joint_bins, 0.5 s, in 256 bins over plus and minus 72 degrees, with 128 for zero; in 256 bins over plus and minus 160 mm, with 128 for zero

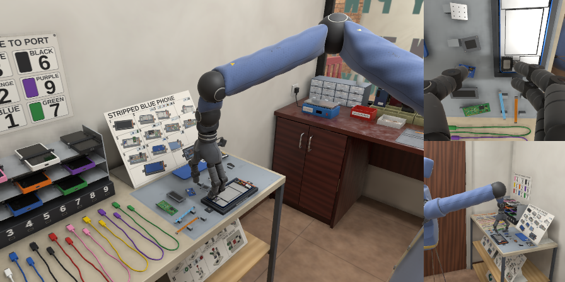R joints 112 17 -113 101 -69 14 -8, 763 13 60, 5 1 -100, -100 -1 -5, 75, tips 0 -56 177, 15 42 178, -15 41 178. Torso joints 570. Base. Camera 84 557 636, 69 -58 -42, -65 -76 -1

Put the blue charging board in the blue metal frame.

127 128 128 127 129 125 131 58 128 142 128 128 117 128 128 117 128 128 128 128 128
